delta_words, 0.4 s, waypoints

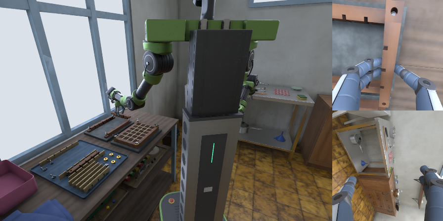R 726 415 1352, 60 28 75, 18 -96 22, 126, tips 0 -75 146, 12 74 147, -12 74 147. L -412 640 1372, -1 100 -3, 46 3 89, 19, tips 0 19 144, 12 -17 146, -12 -17 146. Base. Camera 721, 0 40 92, 100 1 0

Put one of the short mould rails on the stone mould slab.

R right 0i500500500m500500500 L down 5 close 15t500489496i500510496m500509497 B500500500
